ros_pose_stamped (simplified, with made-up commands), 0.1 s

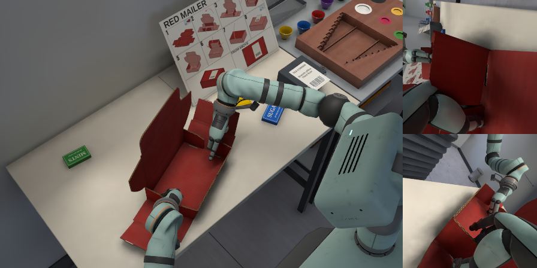R 554 -112 51, 8 3 -100, -33 94 0, 36, tips 13 18 105, 17 87 105, 4 46 106. L 537 116 17, 60 12 -79, -16 99 3, 0, tips 15 -29 105, 17 -39 104, 3 -38 103. Base. Camera 34 432 1116, 44 -41 -80, -69 -72 -1
right_pose: {position: {x: 0.5538, y: -0.1124, z: 0.0507}, orientation: {x: -0.169, y: 0.985, z: 0.008, w: 0.043}}
right_gripper: {position: 0.0359}
right_thumb: {thumb_x: 0.0130, thumb_y: 0.0180, thumb_z: 0.1049}
right_index: {index_x: 0.0175, index_y: 0.0870, index_z: 0.1050}
right_middle: {middle_x: 0.0038, middle_y: 0.0460, middle_z: 0.1056}
left_pose: {position: {x: 0.5373, y: 0.1162, z: 0.0166}, orientation: {x: -0.071, y: 0.944, z: 0.040, w: 0.321}}
left_gripper: {position: 0.0000}
left_thumb: {thumb_x: 0.0145, thumb_y: -0.0289, thumb_z: 0.1050}
left_index: {index_x: 0.0174, index_y: -0.0390, index_z: 0.1044}
left_middle: {middle_x: 0.0025, middle_y: -0.0380, middle_z: 0.1031}
base: {forward: 0.0000, left: 0.0000, turn_left: 0.000}

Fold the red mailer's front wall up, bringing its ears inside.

right_pose: {position: {x: 0.5549, y: -0.1122, z: 0.0500}, orientation: {x: -0.169, y: 0.985, z: 0.008, w: 0.043}}
right_gripper: {position: 0.0297}
right_thumb: {thumb_x: 0.0130, thumb_y: 0.0230, thumb_z: 0.1049}
right_index: {index_x: 0.0174, index_y: 0.0872, index_z: 0.1050}
right_middle: {middle_x: 0.0038, middle_y: 0.0415, middle_z: 0.1056}
left_pose: {position: {x: 0.5395, y: 0.1176, z: 0.0054}, orientation: {x: -0.070, y: 0.937, z: 0.045, w: 0.340}}
left_thumb: {thumb_x: 0.0161, thumb_y: -0.0554, thumb_z: 0.0934}
left_index: {index_x: 0.0160, index_y: -0.0250, index_z: 0.0965}
left_middle: {middle_x: 0.0037, middle_y: -0.0340, middle_z: 0.1007}
base: {forward: 0.0000, left: -0.0001, turn_left: 0.000}
